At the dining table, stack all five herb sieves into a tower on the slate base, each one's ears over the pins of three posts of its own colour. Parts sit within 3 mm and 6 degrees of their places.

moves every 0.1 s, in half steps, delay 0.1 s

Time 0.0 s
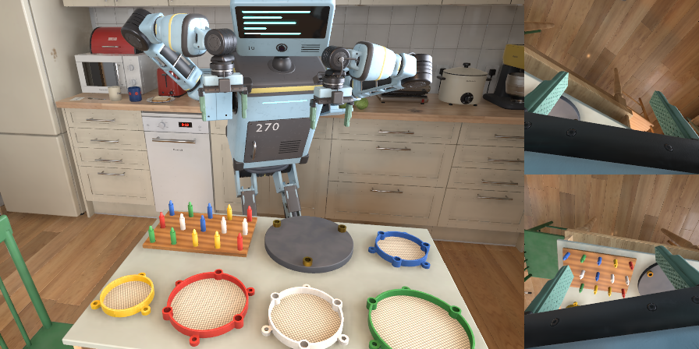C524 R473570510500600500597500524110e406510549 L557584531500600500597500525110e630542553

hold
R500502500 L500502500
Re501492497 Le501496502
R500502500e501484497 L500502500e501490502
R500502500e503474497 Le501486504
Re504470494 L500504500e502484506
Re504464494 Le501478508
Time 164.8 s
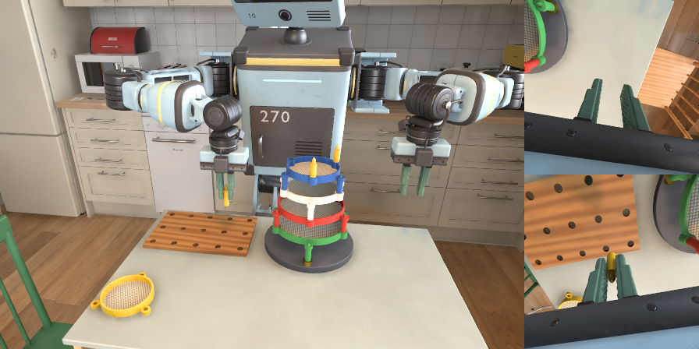C524 R483600448500600500599500487012e415541480 L589596434500600500599500485026e653542476

R581424519
R581424519
R581424519e568448475
R579426520
R579432520
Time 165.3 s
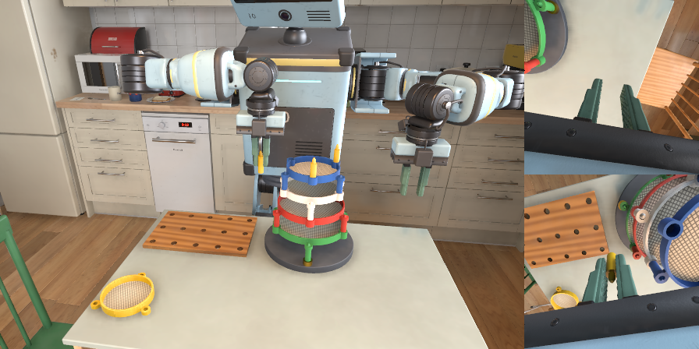C524 R505579453500600500599500487012e433528472 L589596434500600500599500485026e653543476

R577446519
R555480513
R531510507
R512518502
hold
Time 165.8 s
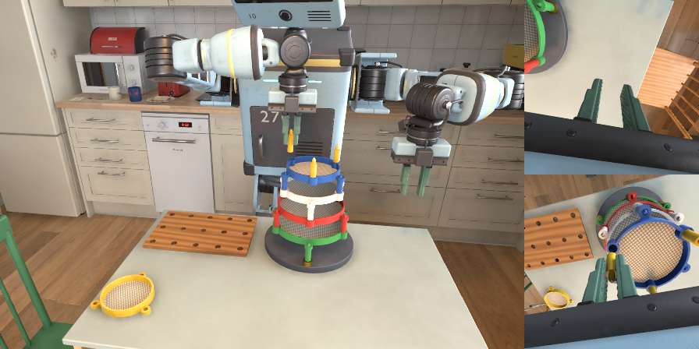C524 R520573457499600500599501487012e444525469 L589596434500600500599500485026e653543476

hold
hold
R500506504500502500500
R498514505
R499518503
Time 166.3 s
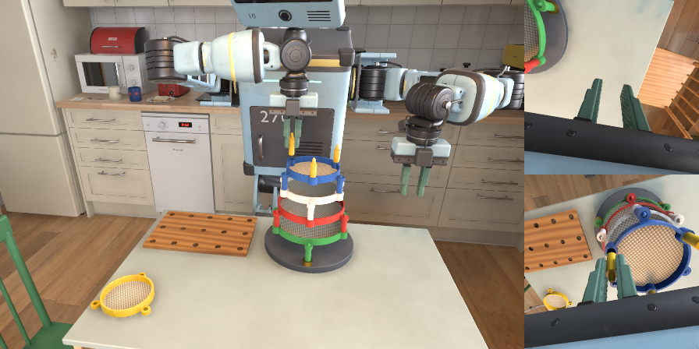C524 R520574457500600500599500486012e444525469 L589596434500600500599500485026e653543476

R500516500
R500516500
R500516500
R500516500
R500514500
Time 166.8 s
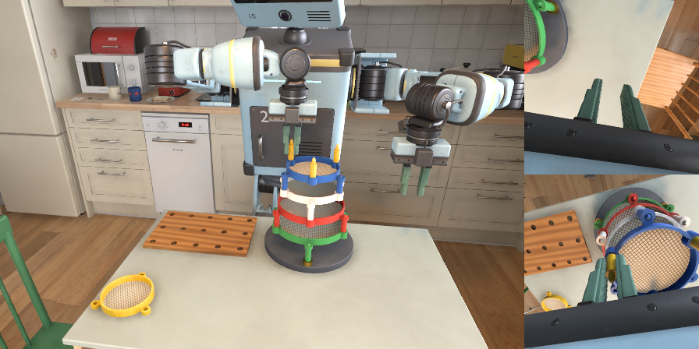C524 R520579457500600500599500486012e444528469 L589596434500600500599500485026e653543476

hold
hold
hold
R500500500500500500518
hold
hold
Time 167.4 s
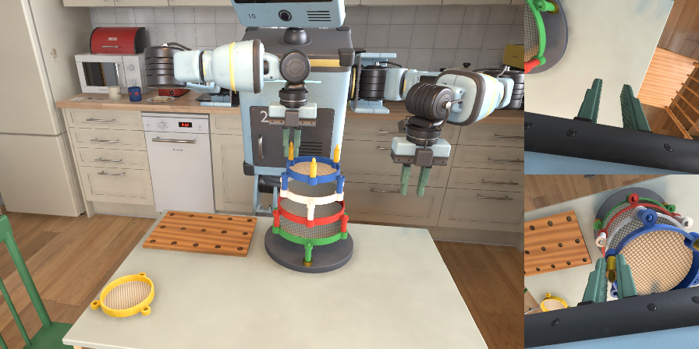C524 R520580457500600500599500486022e444528468 L589596434500600500599500485026e653543476

hold
hold
hold
R500478500500500500496
R500452500500502500500
R497422499500506500500e501456513
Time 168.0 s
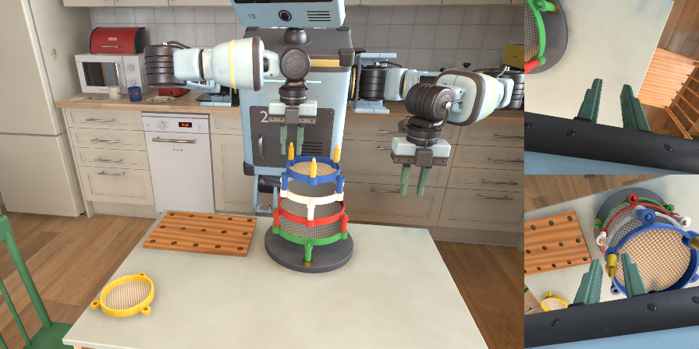C524 R520575457500600500599500485026e444526469 L589596434500600500599500485026e653543476

R494404496500510500500e503444518
R489396494500514500500e502442521
R483400490500516500500
R467420483500514500500
R451442474500514500500e470462527
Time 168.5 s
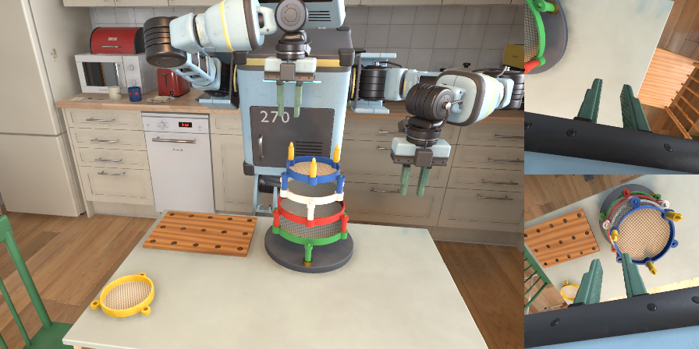C524 R515549455500600500597500474026e443513474 L589596434500600500599500485026e653543476

R437492467500516500500e454480525
R428532464500516500500e446508515
R424558461501518502500
R426564461500520500500
R427566462500520500500
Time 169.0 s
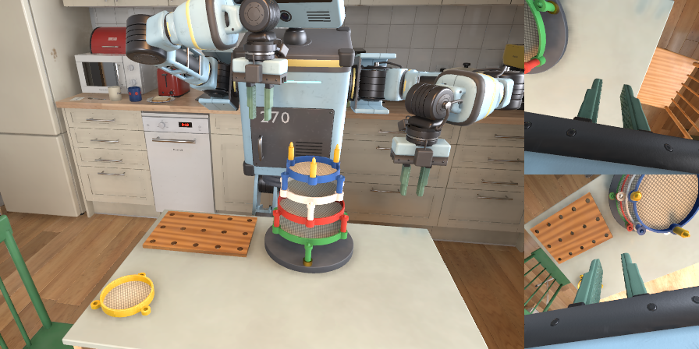C524 R496557446500600500591500458026e428516479 L589596434500600500599500485026e654543476

R425566463500520500500
R425566463500520500500
R427566462498520501500
R426566461498520501500
R426566461500520500500e465532516
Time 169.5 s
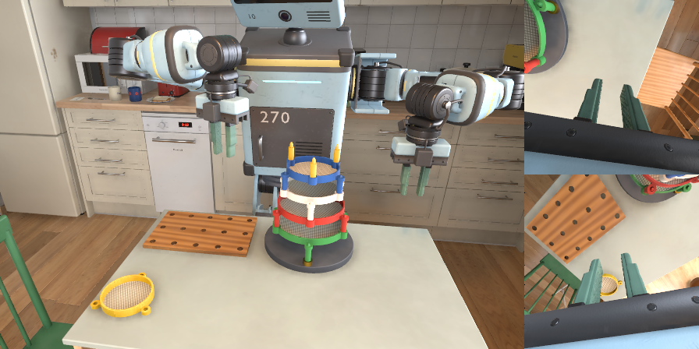C524 R476575436500600500581500442026e415527483 L589596434500600500599500485026e654543476

R427564462500520500500
R427564462498520501500
R425568463501520502500
R425566463500520500500
R427564462500518500500
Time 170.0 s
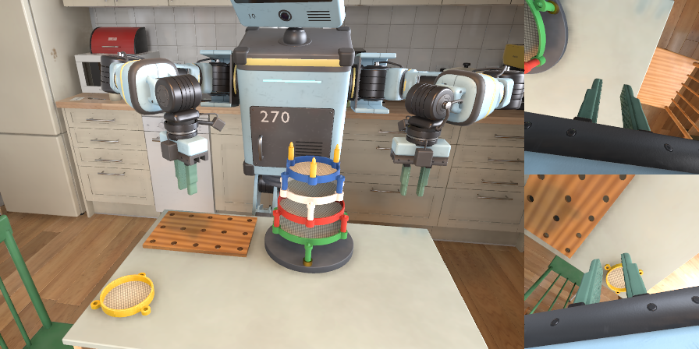C524 R456593425500600500569500427026e408537486 L589596434500600500599500485026e653543476

R427564462498518501500
R427566462498518501500
R427566462500518500500
R427566462500516500500
R429568462498514501500
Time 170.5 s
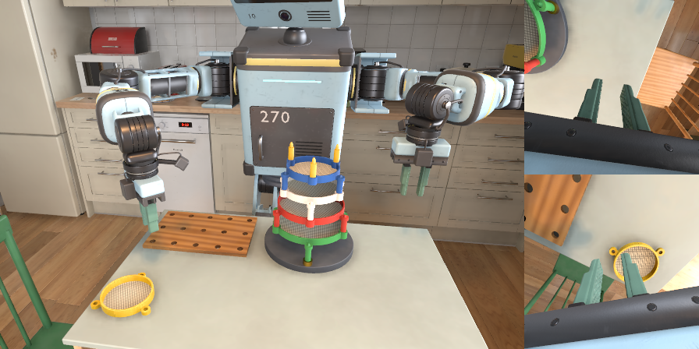C524 R435611415501600500555500417026e407546486 L589596434500600500599500485026e653542476

R432572465499514503500
R441572470499512503500
R462566481498508501500
R483552490500506500500
R496530495
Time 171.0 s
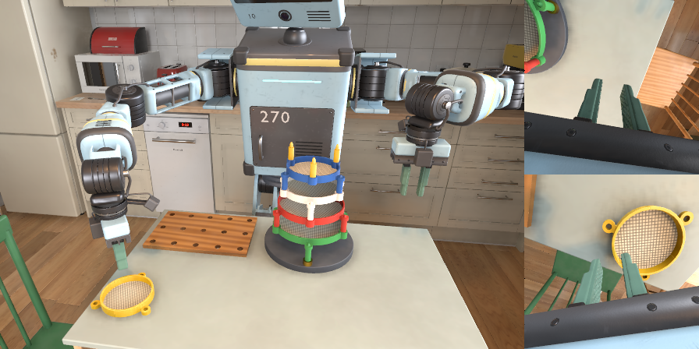C524 R422628409500600500547500412026e411556483 L589596434500600500599500485026e653543476

R499510498498500501500
hold
hold
R502512499
R506524498
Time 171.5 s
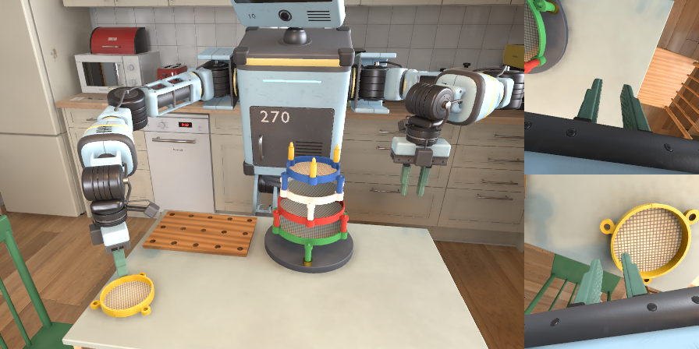C524 R422631409500600499547500412026e412557483 L589596434500600500599500485026e653542476

R506530500502502499500
R502528499
R500522500500500500500
R500516500
R500510500
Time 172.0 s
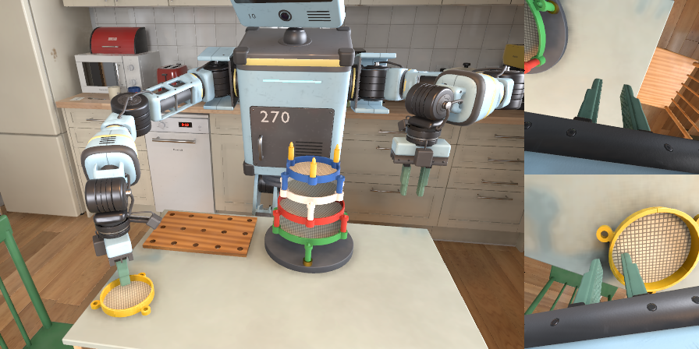C524 R423637408500600500546500411026e414561482 L589596434500600500599500485026e653542476

hold
hold
hold
R500500500500500500474
hold
hold
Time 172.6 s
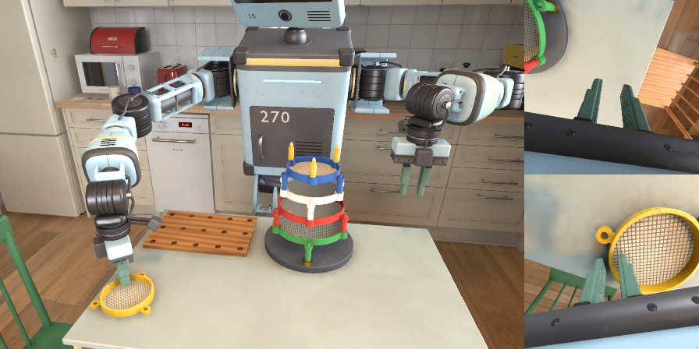C524 R423638408500600500546500411005e414561482 L589596434500600500599500485026e653542476

hold
hold
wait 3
R503476501500498500500
R510448504500494500500
R529426512500490500500
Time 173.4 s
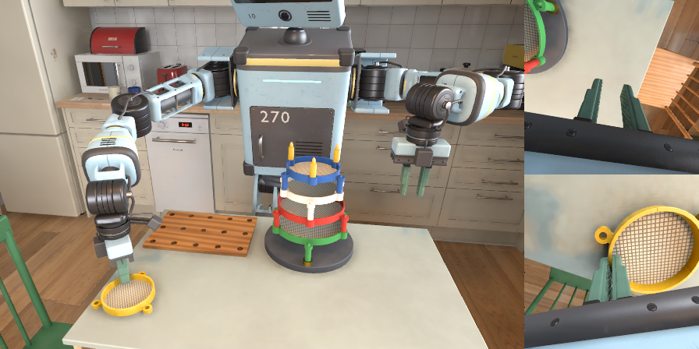C524 R423634409500600500547500412004e412558483 L589596434500600500599500485026e653543476

R549418521500486500500
R567418527500482500500
R575426532502478499500
R581434535502476499500
R582434534501476497500
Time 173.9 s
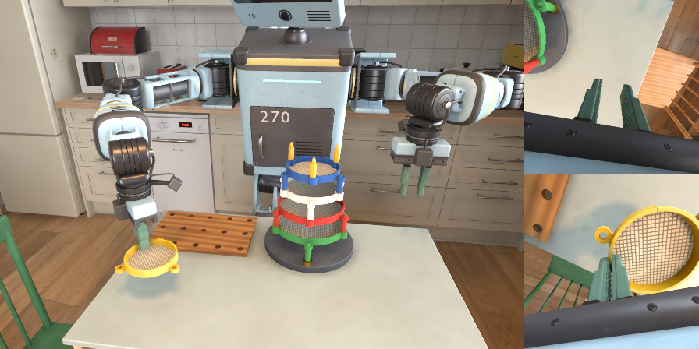C524 R439614415500600500561500421004e408547485 L589596434500600500599500485026e653543476

R583436536501476497500e509462494
R583434536500474500500
R583434536500474500500
R584436533502472499500
R582436534502472499500
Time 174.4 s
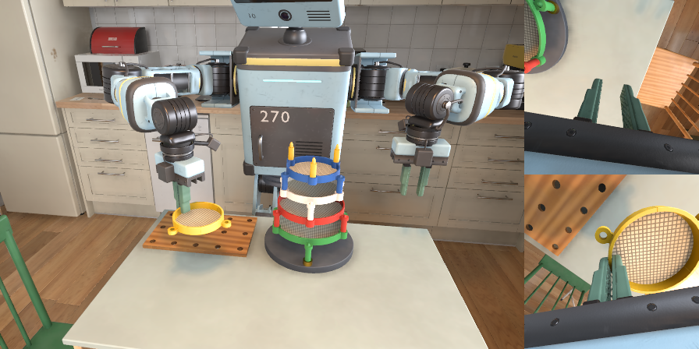C524 R462596425500600500578500438004e412538482 L589596434500600500599500485026e653542476

R582436534500472500500
R583436536500472500500
R583436536500474500500
R582436534502474499500e546460481
R582434534501474497500
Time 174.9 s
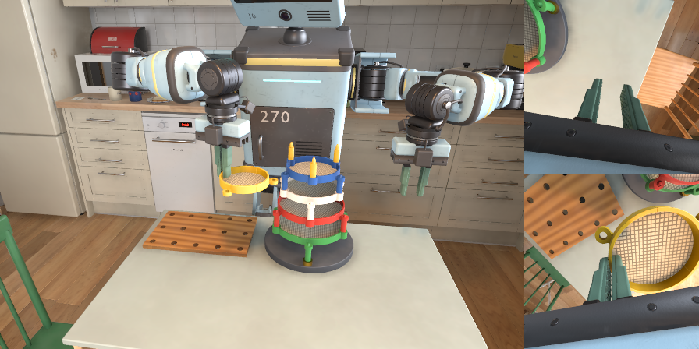C524 R485578434500600500592500461004e423529477 L589596434500600500599500485026e653542476

R582436534499474498500
R583436536500476500500
R583438536500478500500
R584444533500480500500
R577472532502482499500
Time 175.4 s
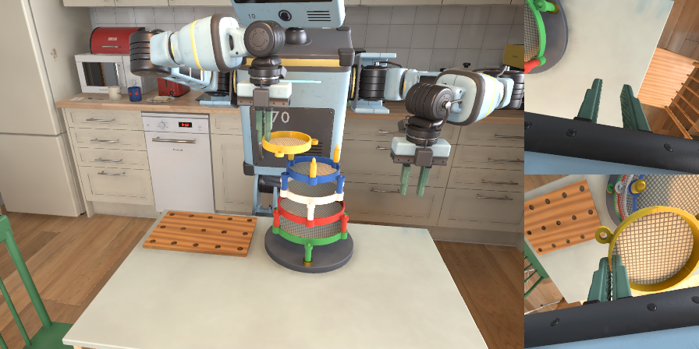C524 R507561443500600500599500483004e440519473 L589596434500600500599500485026e653542476

R567504527502486499500e550490491
R542532518499490498500e527506491
R516544509499492498500
R503534503
hold
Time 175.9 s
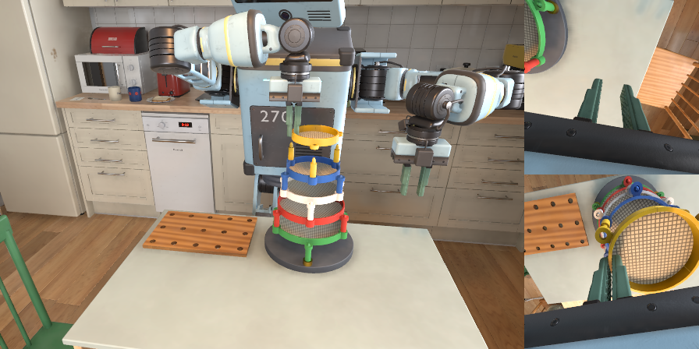C524 R520566448500600500600500494004e446521470 L589596434500600500599500485026e653542476

hold
hold
R499506498498500501500
R497512497
R497514499
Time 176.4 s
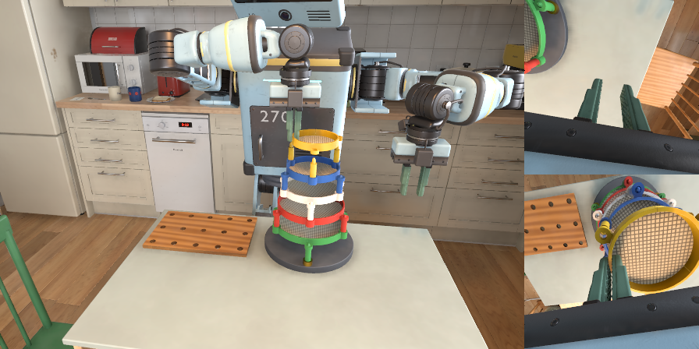C524 R520567448500600499600500494004e446521470 L589596434500600500599500485026e653542476

R500512500
R502514499
R502514499
R500512500
R500512500
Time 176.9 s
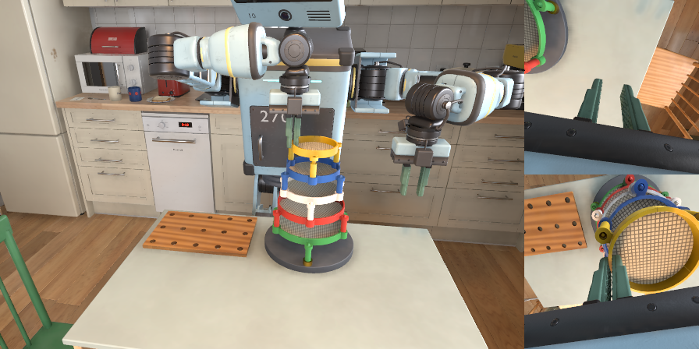C524 R520571448500600499600500494004e446523469 L589596434500600500599500485026e653542476

hold
hold
hold
hold
R500500500500500500522
hold
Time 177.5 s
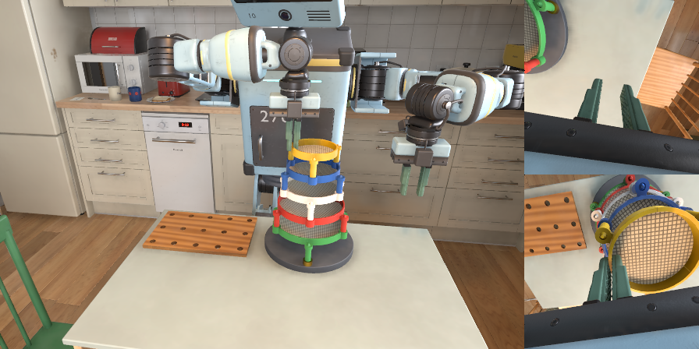C524 R520572448500600499600500494004e446524469 L589596434500600500599500485026e653542476

hold
hold
hold
hold
R500480500
R496458500
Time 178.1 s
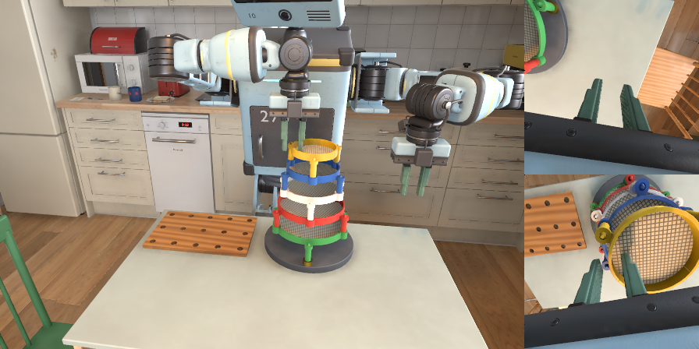C524 R520572448500600500600500494026e446523469 L589596434500600500599500485026e653542476

R477442507
R455442516
R433458527
R416478533e420490532
R408492535e413500537
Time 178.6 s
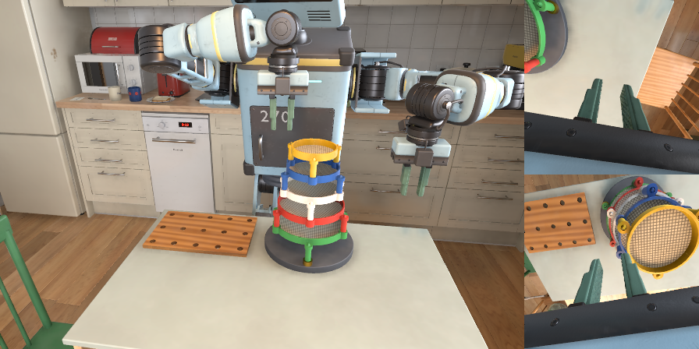C524 R509559452500600499600500494026e433518475 L589596434500600500599500485026e653542476

R410498534e417506540
R429500528
R452500519
R476500510
R493500503
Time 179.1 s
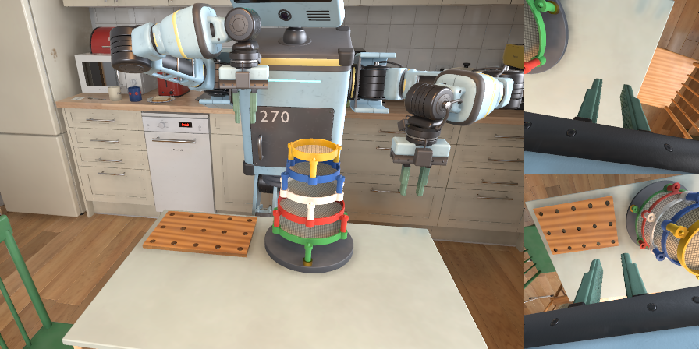C524 R490558460500600499600500494026e418520484 L589596434500600500599500485026e653542476

hold
hold
hold
hold
hold
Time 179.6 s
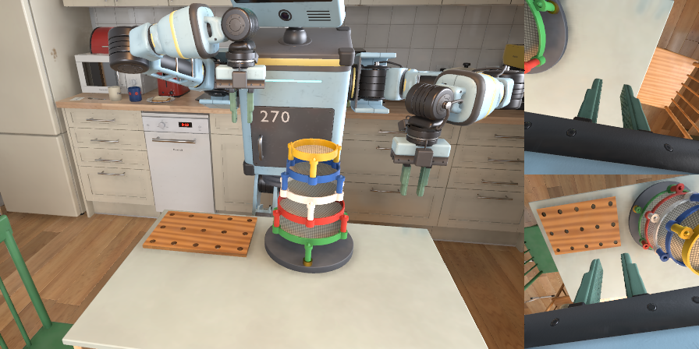C524 R489558460500600499600500494026e418520484 L589596434500600500599500485026e653542476

hold
hold
hold
hold
hold
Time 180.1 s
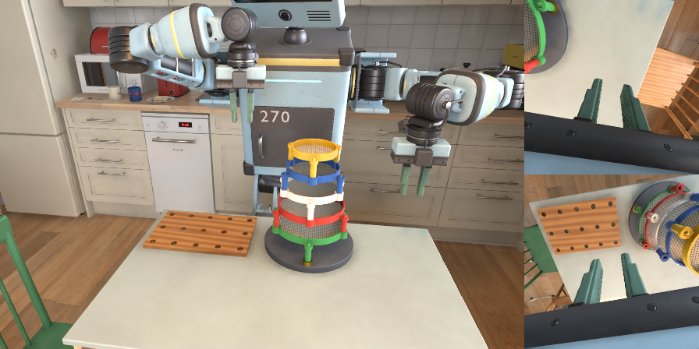C524 R489558460500600499600500494026e418520484 L589596434500600500599500485026e653542476

done
